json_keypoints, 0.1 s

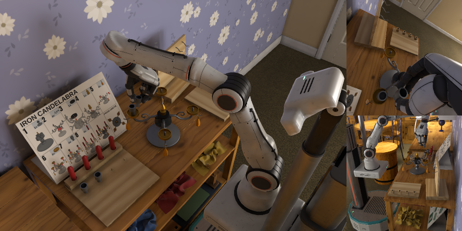R 613 87 267, 6 22 -97, -33 -92 -22, 20, tips 21 45 176, 34 87 179, 9 86 178, -14 60 80, -31 59 72. Base. Camera -103 727 1154, 44 -53 -72, -76 -65 1
{"arm": {"points": [605.4, 61.0, 384.3, 619.5, 105.2, 271.9, 606.3, 68.6, 262.9], "thumb": [21.0, 45.2, 176.3], "index": [33.8, 87.4, 178.6], "middle": [9.1, 85.6, 177.8], "ring": [-14.1, 59.9, 79.7], "little": [-31.0, 59.2, 72.4]}, "base": [0.0, 0.0, 0.000]}

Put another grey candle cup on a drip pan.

{"arm": {"points": [619.6, 9.1, 408.7, 628.1, 45.7, 294.1, 621.7, 22.2, 288.8], "thumb": [23.0, 57.4, 172.9], "index": [32.9, 80.0, 176.3], "middle": [8.2, 80.9, 176.2], "ring": [-14.3, 60.3, 79.4], "little": [-30.4, 59.2, 72.4]}}
